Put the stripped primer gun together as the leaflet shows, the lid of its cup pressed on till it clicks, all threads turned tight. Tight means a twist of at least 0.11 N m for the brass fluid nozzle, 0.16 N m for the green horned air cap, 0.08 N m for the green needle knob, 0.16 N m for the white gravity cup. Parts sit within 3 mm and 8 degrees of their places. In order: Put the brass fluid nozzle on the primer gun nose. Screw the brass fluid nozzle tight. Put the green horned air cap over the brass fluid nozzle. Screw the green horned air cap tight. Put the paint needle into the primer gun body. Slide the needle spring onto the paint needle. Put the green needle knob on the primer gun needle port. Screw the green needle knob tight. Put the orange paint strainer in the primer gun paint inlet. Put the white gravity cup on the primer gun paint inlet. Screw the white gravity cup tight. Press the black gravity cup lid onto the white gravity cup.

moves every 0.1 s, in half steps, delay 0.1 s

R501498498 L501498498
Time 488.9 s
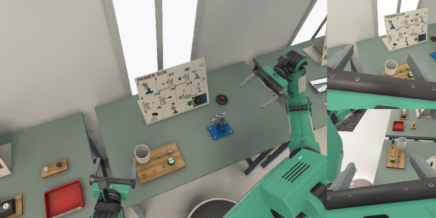C557 R588684384424539448441491580110e674744410 L460685315496535594598518497110e455730198

R501496498 L501496498
R501488498e500490500 L502488497e499490502
R504476498e500478500 L502476497e500478500
R504464498e498466499 L502462497e499466502
R502454497e497458500 L502454497e498456503
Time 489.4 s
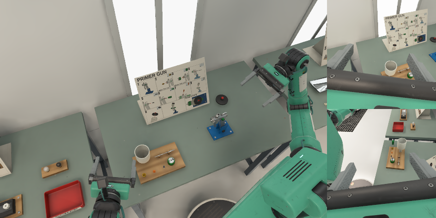C557 R588679384424539448441491580110e674739410 L460680315496535594598518497110e455725198

R501446498e495450504 L501446498e498450503
R501446498e498450503 L501448498e498450503
R501450498e499452502 L501450498e498452503
R502456497e499458502 L504456498e499456502
R504458498e497462500 L504458498e499460502
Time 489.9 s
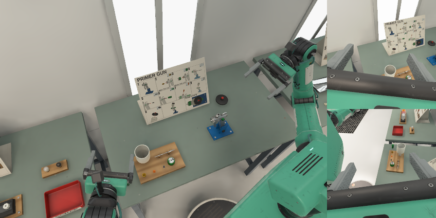C557 R588666384424539448441491580110e673726411 L460667315496535594598518497110e454712198

R503460500e497462500 L502458497e499462502
R501458498e498460499 L501458498e499462502
R502458497e500460500 L501458498e499460502
R502460497e500462500 L502460497e499462502
R501462498e498464499 L502462497e499464502
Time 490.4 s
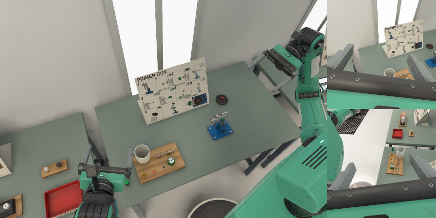C557 R588655383424539448441491580110e673715411 L460656315496535594598518497110e454702198

R501458498e497460500 L504458498e499460502
R504458498e497460500 L503456500e499458502
R504460498e500462500 L501460498e499462502
R501464498e500466500 L502464497e500466503
R501462498e497464500 L502462497e499466502
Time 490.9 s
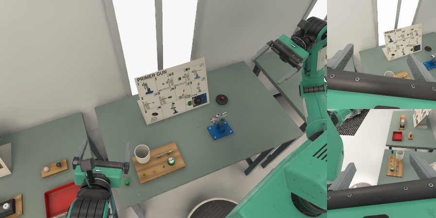C557 R588645384424539448441491580110e673705411 L460646315496535594598518497110e454691198

R502460497e497462500 L502460497e499462502
R502462497e498464499 L501462498e499464502
R504470498e502470494 L502470497e503470500
R503482500e502482494 L502482497e501482498
hold
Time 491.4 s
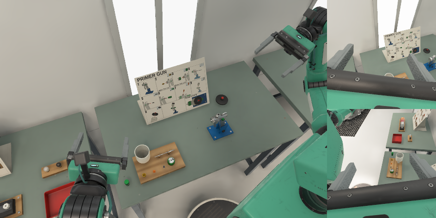C557 R588637384424539448441491580110e674697410 L460637315496535594598518497110e455683197

hold
hold
hold
hold
B501502499
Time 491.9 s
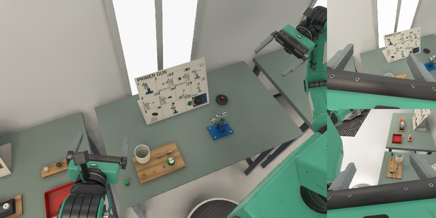C557 R588637384424539448441491580110e674697410 L460638315496535594598518497110e455683197

B503511497
B506525492
B510538488
B513548485
B515556483
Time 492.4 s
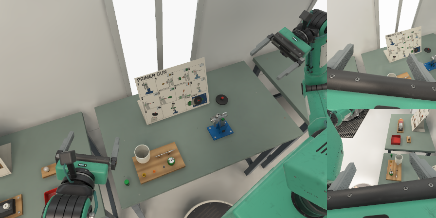C557 R578637378422539451443491582110e664696401 L448637314499535594598518494110e439683196

B515558481
B515557482
B513551484
B510540487
B507527491
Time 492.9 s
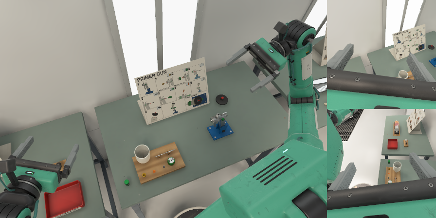C557 R557636367420540456449491585110e647697386 L423638311505535594598518488110e408683195

B504514496
hold
hold
hold
hold
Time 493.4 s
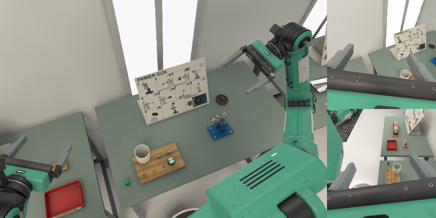C557 R557637367419539456449491586110e644697384 L423637312505535594597519487110e405683195

hold
hold
hold
hold
hold
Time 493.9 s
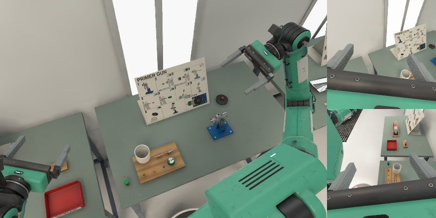C557 R556637366419539456449491586110e644697384 L422637311506535594598518487110e404683195

hold
L505514499497500498460
L512530503491498495460
L523554509486496492460
L532574512480494491460
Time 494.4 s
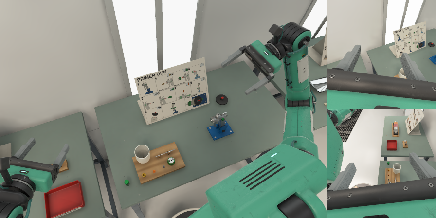C557 R556637366419539456449491586110e644696384 L424644313505540592598514488065e405682194

L538596515475492488474
L540608519471492486500
L539614525470490485500
L535612527469488486500
L533614531469488486500
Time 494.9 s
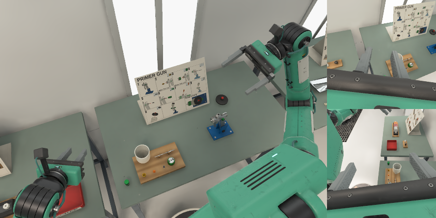C557 R556637367419539456449491586110e644696384 L434675320504564577600498496039e403687202

L536614530470488487500
L542616527469486489500
L548616521469486489500
L554618515469484489500
L556618507468484491500
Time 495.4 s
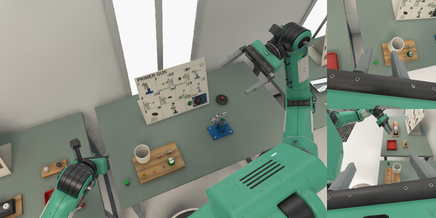C557 R556637367419539456449491586110e644696384 L444705326504581559599488510039e404702221

L559616502470484492500
L557616501469482494500
L554614503469482494500
L551612508471482495500
L547610511471482495500
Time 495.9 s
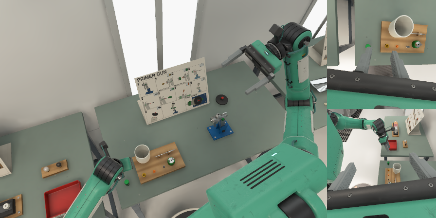C557 R556637367419539456449491586110e644696384 L459736328502594535595487530039e412718237

L545610514470482496500
L545612514470482499500
L545608514472482500500
L540596511475482499500
L533582510478484499500e535526543
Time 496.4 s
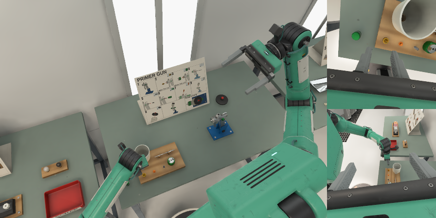C557 R556637367419539456449491586110e644696384 L470765333500600509588496548039e424732250

L524558507484490500500e516504537
L514536504490494501500e506496526
L506516501
L504504498500498500500
L500498496
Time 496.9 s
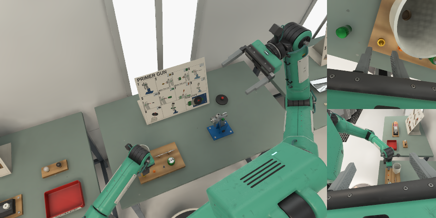C557 R556637367419539456449491586110e644696384 L474775334500600500585500553039e427732256

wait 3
L499498497
hold
hold
L498502496
L498510496
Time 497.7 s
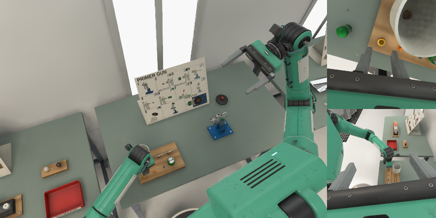C557 R556637367419539456449491586110e644696384 L474775334500600500585500553039e427732256

L499520497
L498528499
L498534499
L498538499
L498536499
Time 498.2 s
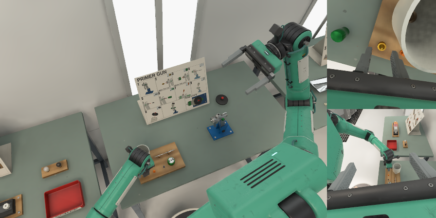C557 R556637367419539456449491586110e644696384 L474783334500600500585500553039e428734254

L498532499
L499522497
L499514497
hold
hold
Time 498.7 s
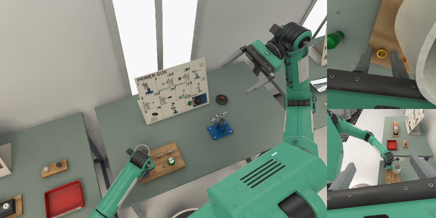C557 R556637367419539456449491586110e644696384 L473789334500600500585500553039e429736253

L498498499500500500462
hold
hold
hold
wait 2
Le489488507
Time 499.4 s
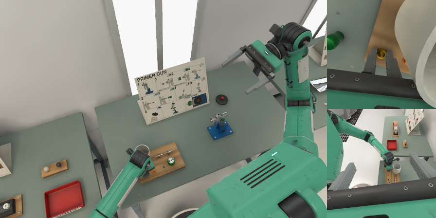C557 R556637367419539456449491586110e644696384 L473789335500600500585500553019e429736253

Le468462519
Le458444529
L499500497e458436533
L499500495e459434534
Le466434536
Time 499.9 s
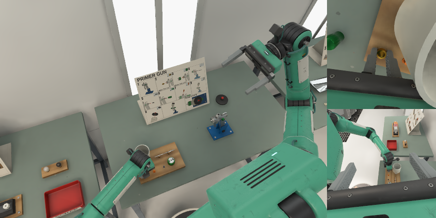C557 R556637367419539456449491586110e644696384 L473789335500600500585500553019e420722261

Le472434537
Le477434540
L498500496e480432542
Le484430544
L496500495e489426547
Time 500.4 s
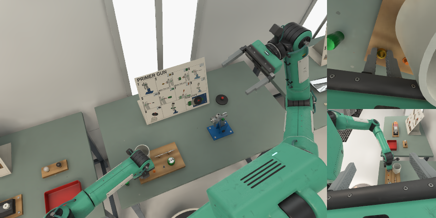C557 R556637367419539456449491586110e644696384 L474789335501600500585499553019e413704271

Le495428548
Le502428549
L494500494e508428553
L494496494e508446539
L494490494e503472518
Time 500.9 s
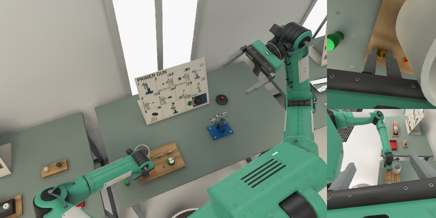C557 R556637367419539456449491586110e644697384 L474789335501600501585499553019e413686282

L494478494
L494468494
L507462492501492498500
L525456493502484492500
L549458491504472481500
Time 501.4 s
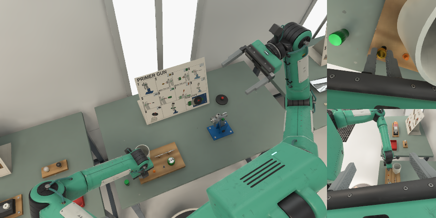C557 R556637366419539456449491586110e644696384 L475782334502600501582497557019e411682281

L570462490506460473500
L588466484506448466500e492526474
L598466483502442460500
L600466491499438453500
L596470505494438450500
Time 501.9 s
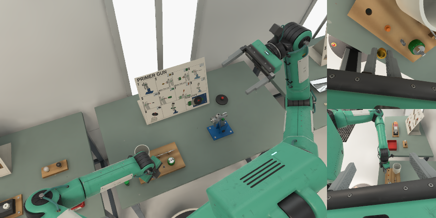C557 R556637367419539456449491586110e644696384 L496772331528595511547477585019e410690274

L586470527490442450500e512556486
L580472546486444448500e520554498
L572472567482446448500e527556506
L565474579478448446500e534558513
L563474587476452445500e540558519
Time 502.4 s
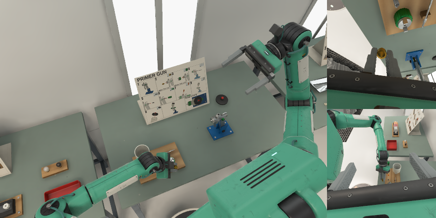C557 R556637367419539456449491586110e644696384 L517765343560577523486482597019e416705273

L561474586473454443500
L559472585468458443500e551558527
L558470587467462442500e559558530
L559470590463468440500
L558470587462472439500
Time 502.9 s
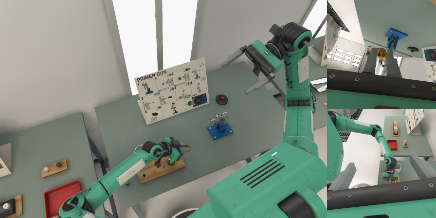C557 R556637367419539456449491586110e644696384 L534757369584543533452532581019e430721280

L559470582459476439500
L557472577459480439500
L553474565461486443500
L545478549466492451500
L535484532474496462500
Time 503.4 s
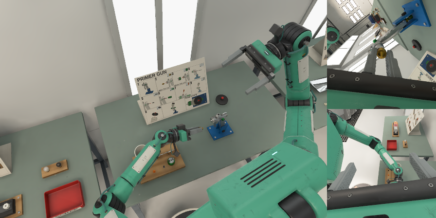C557 R556637367419539456449491586110e644696384 L547752387592512536468577556019e455737286

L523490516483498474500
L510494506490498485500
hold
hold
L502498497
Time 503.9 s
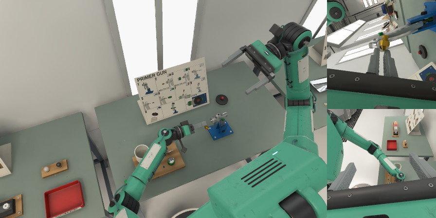C557 R556637367419539456449491586110e644696384 L551750391593500537482587546000e461740287

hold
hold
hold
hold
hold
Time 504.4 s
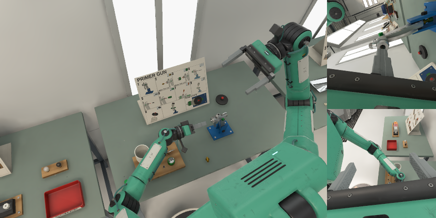C557 R556637367419539456449491586110e644696384 L552750391593500537481587546000e461740287

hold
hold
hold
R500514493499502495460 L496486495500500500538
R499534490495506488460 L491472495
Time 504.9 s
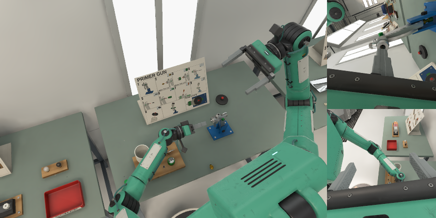C557 R556637367419539456449491586108e645697383 L552750391593500537481587546000e461739287

R500560488491510479460 L483452493
R499586486489514471460 L475440490
R500608484488518465460 L459438488
R501622482486522460500 L444442484
R502628489486526457500 L426460480
